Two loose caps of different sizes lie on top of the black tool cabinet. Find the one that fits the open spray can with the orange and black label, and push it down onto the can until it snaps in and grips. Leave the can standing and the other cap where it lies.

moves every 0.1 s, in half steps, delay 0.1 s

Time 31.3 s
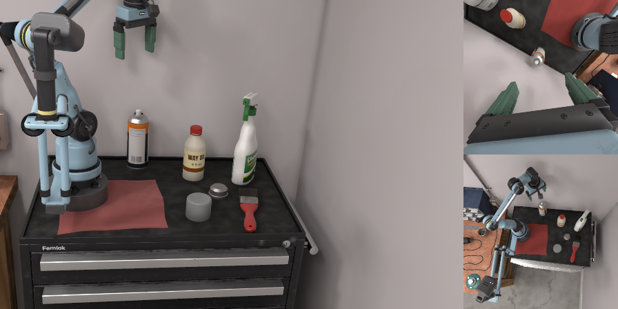C524 R443588607499600510436507423094

hold
R510506502502506501500
R528518505504514505500
R551532504506526509500
R570542500508536510500
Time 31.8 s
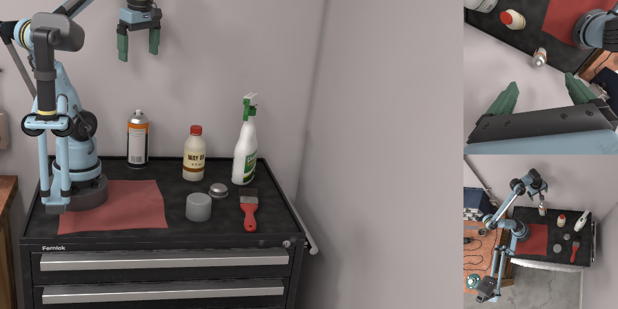C524 R449591607497599512429506430094

R583548490509544511500
R588550479512548511500
R588548464515550510500
R586548453516550509500
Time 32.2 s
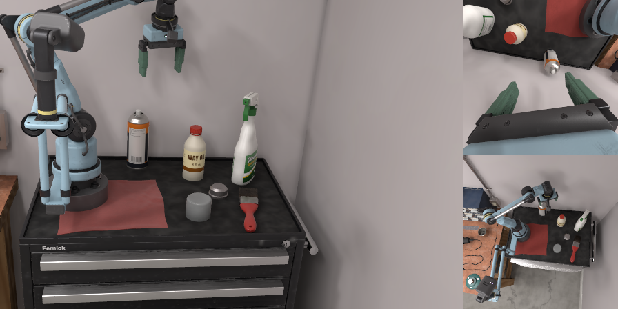C524 R466601604494597522410504456094

R582546442516550509500
R577546435517550507500
R572544426518550505500
R564544418518550503500
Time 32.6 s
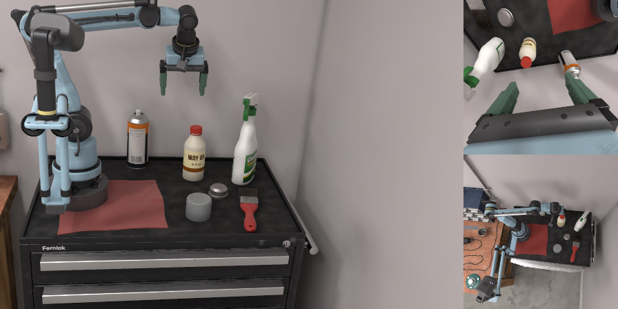C524 R481610591498593536400502490094

R557544411519550501500
R552544405518550498500
R542544398518550498500
R533546396518548495500
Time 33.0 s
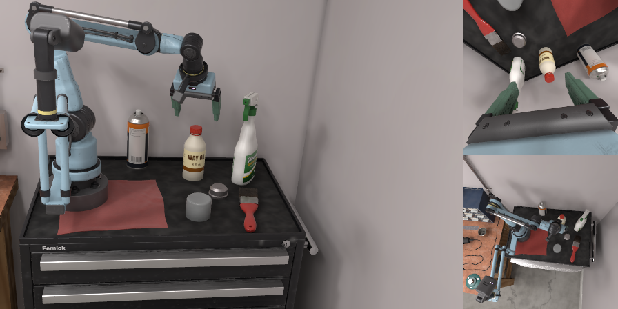C524 R492619572513588547403501525094

R523550394516548494500
R513552397515548493500
R502560399512546494500
R492570407509540494500
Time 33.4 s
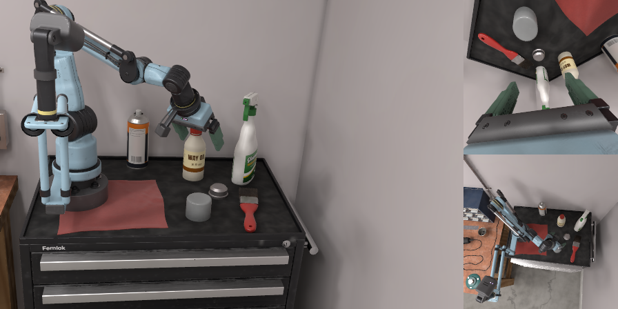C524 R495630551533581549417500555094

R485576431505530496500
R481580460501520498500
R485566487500510500500
R489548505500502500500
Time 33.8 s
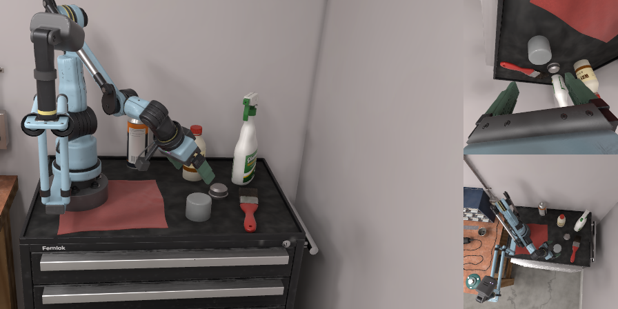C524 R491645542542579545427500568094

R496526509
R498512506
R499502502499498502500
R500500500
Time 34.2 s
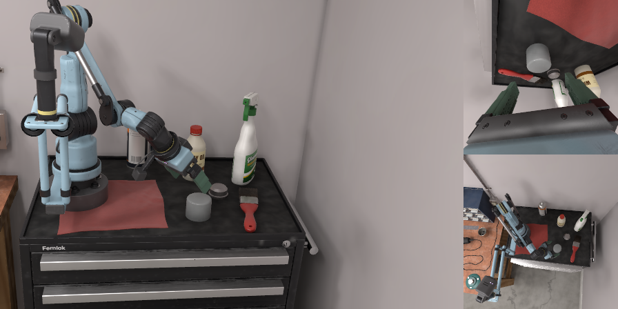C524 R491648543542579546426500567094

hold
hold
R502502501
R505512506
R510528510
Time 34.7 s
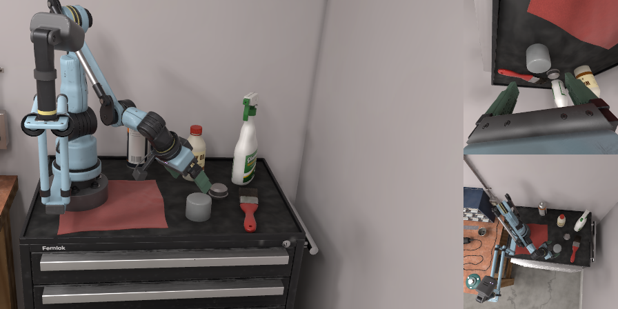C524 R491649543541579546426500567094

R514542515
R517554517
R521562522
R521564522
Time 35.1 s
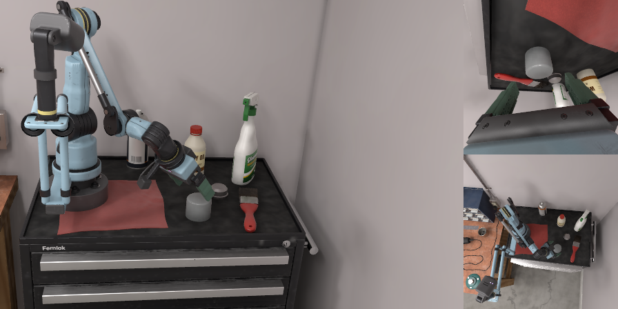C524 R494658546541579546426500567094

R520558521
R515546518
R511534512
R507524507
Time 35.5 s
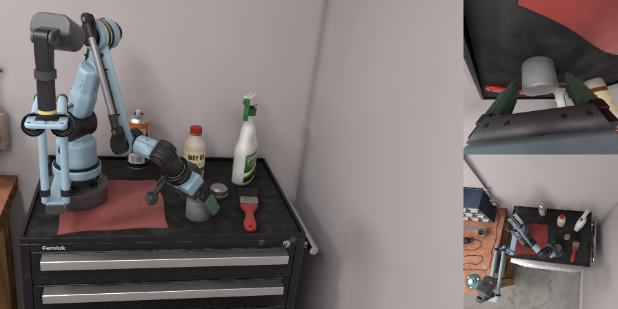C524 R498669550541579546426500567094

R504512505
hold
R500500500
R500500500500500500460
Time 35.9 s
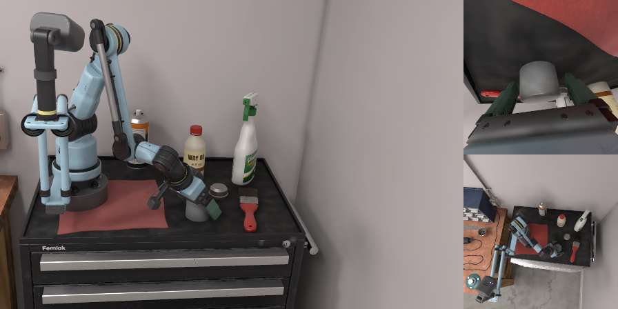C524 R498671551541579546426500567094

R500500500500500500460
R500500500500500500460
R501500498500500500460
R501500498500500500460
R500500500500500500490
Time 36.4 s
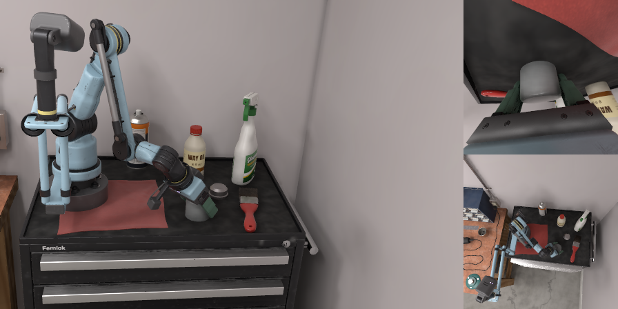C524 R499671551541579546426500567068

R500500500500500500490
R500500500500500500490
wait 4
R504480498
R511458495
R512432496
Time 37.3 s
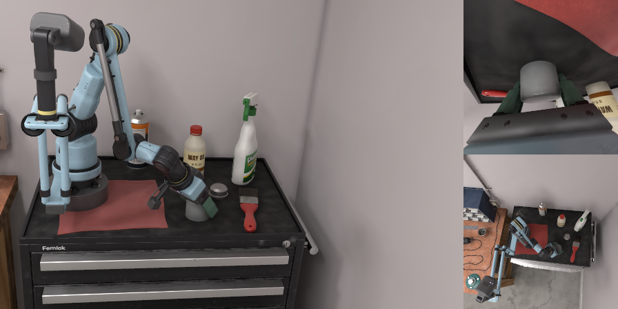C524 R499669550541579546426500567067

R512416504500498500500
R503402519501494498500
R495396535501490498500
R483400552501488498500
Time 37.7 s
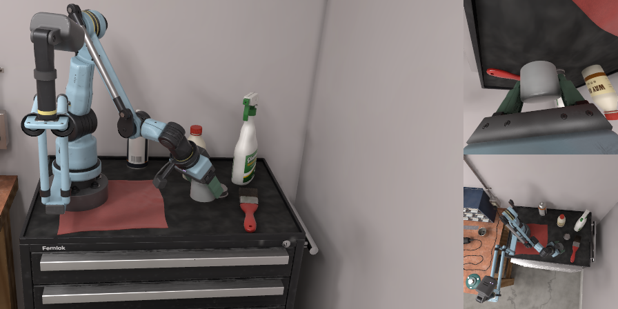C524 R501651552539579547424500565067

R475410563501486498500
R465420575501482498500
R457430582501478498500
R450440589500474500500
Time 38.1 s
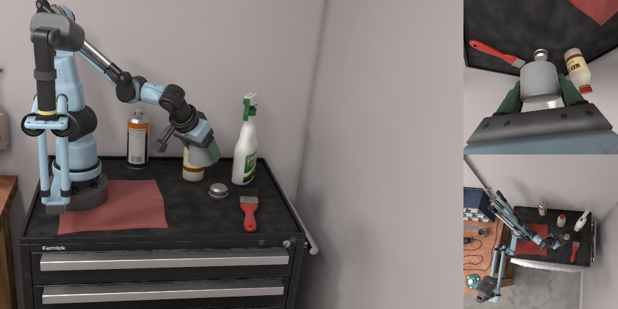C524 R495634565535579550417500557067

R444450590502472501500
R436458592502470501500
R430466590503470500500
R425474587503468500500
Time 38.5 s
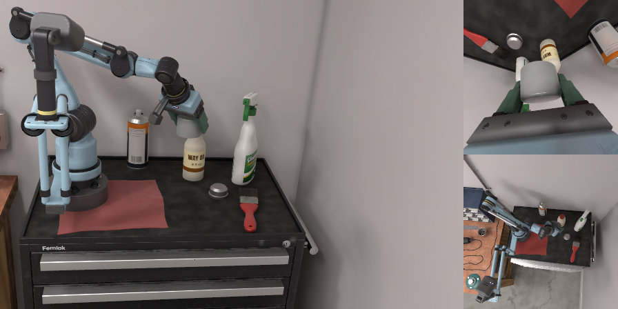C524 R483624583524579556408500540067

R420480586502468501500
R416486585502466501500
R414492584500464500500
R412500580502462501500
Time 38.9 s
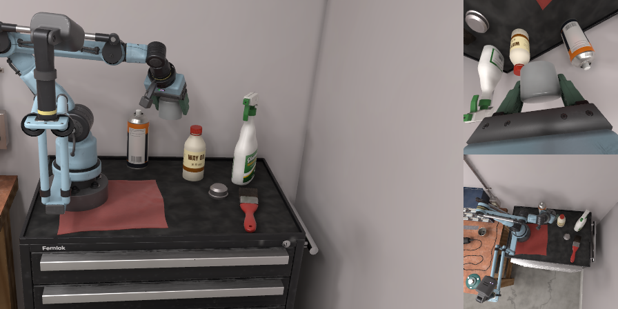C524 R467620600511579560402500519067

R413506576502464501500
R420512569502468501500
R431512557502472501500
R450512541502480501500
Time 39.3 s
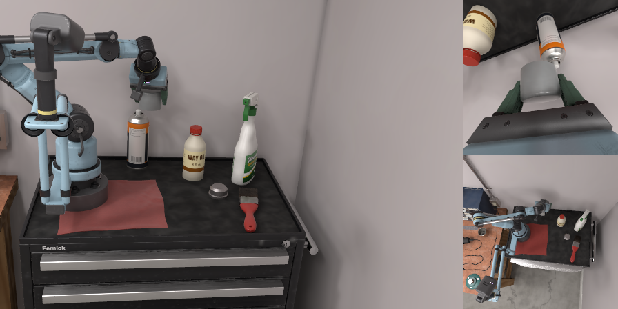C524 R451621614497579561400500495067

R467508526500486500500
R485504514
R494502505
hold
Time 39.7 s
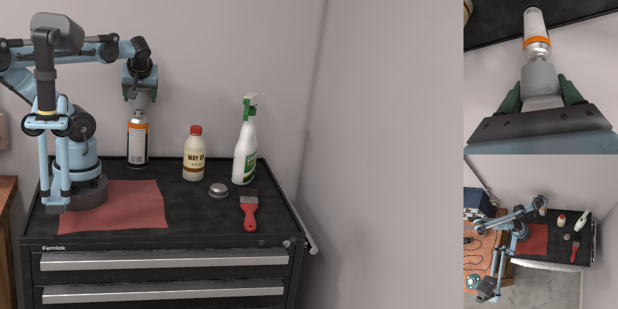C524 R445623619492579561401500487067

hold
hold
R499514502
R496528502
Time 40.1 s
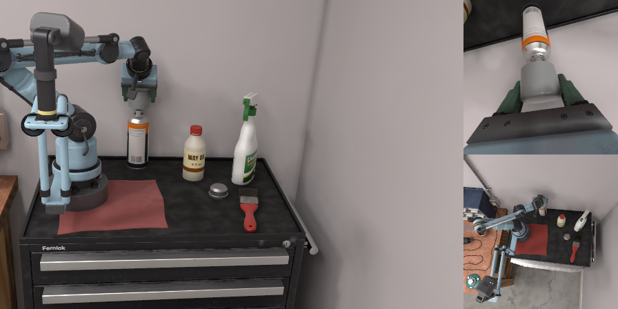C524 R445624619492579561401500487067

R496536502
R497536500
R500534500
R500530500
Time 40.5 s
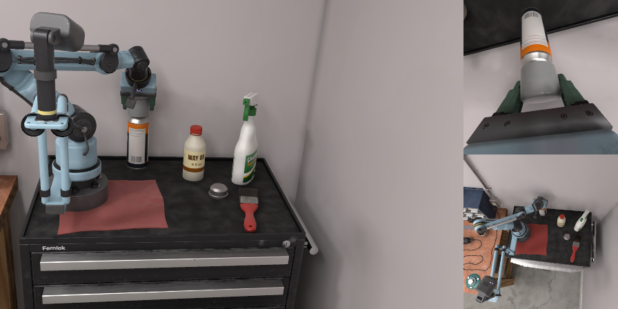C524 R444631620492579561401500487067

R500524500
R500518500
R500514500
R501516498
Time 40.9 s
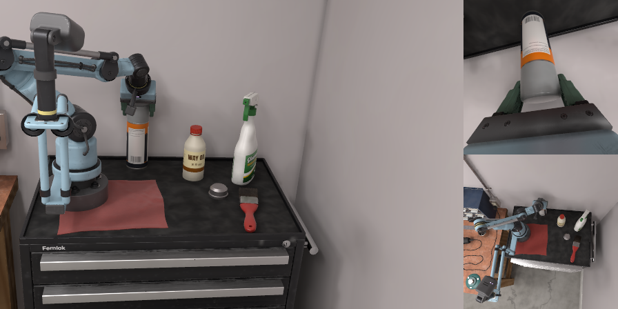C524 R444634620492579561401500487067

R501520498
R500522500
R500522500
hold
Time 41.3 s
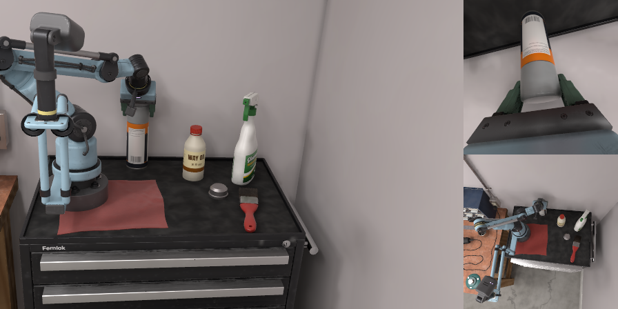C524 R444634620492578561401500487067

hold
R501510498
R501500498
R500492500
R500488500500500500500
R500488500
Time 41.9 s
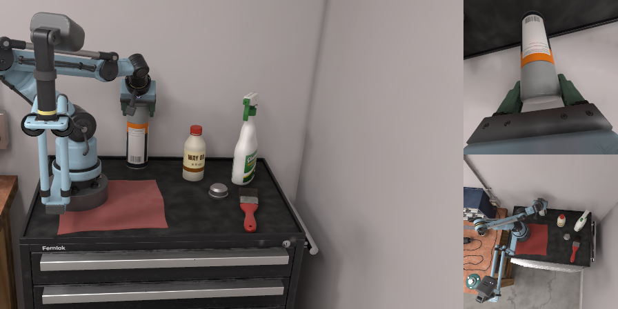C524 R444634620492579561401500487067

hold
hold
hold
R500504500
R500510500500500500516
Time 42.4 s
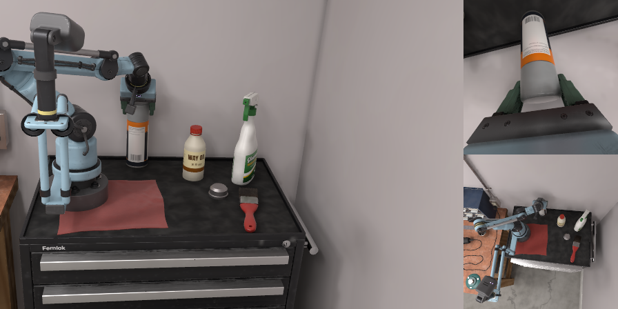C524 R444633619492579561401500487067

R500508500
hold
hold
R501498498
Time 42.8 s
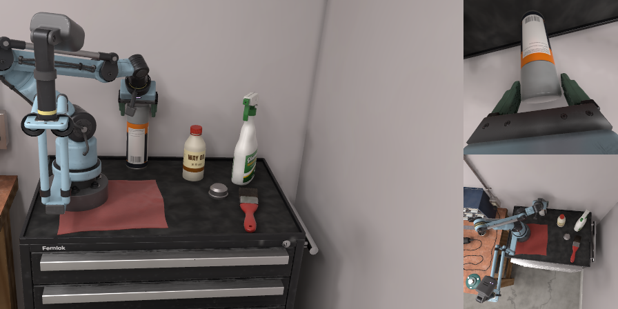C524 R444634620492579561401500487083

R501486491
R503468482
R504448473
R506436467
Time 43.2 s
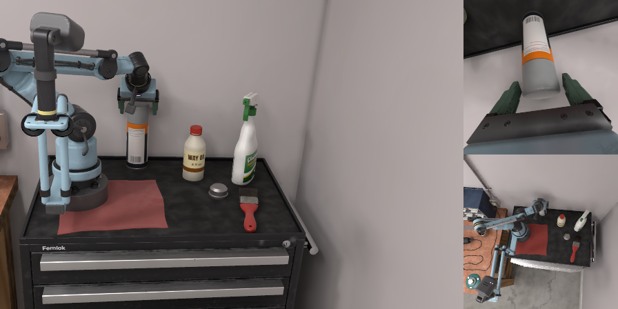C524 R445630617492579561401500487083

R504436466
R503442471
R502456480
R500472486
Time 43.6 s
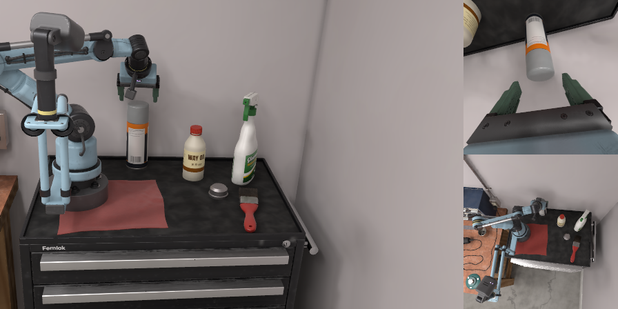C524 R446618611492579561401500487083

R500486493
hold
hold
hold
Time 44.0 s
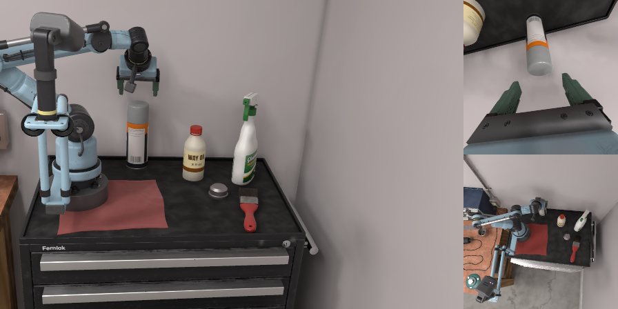C524 R446615610492579561401500487083

hold
hold
hold
hold
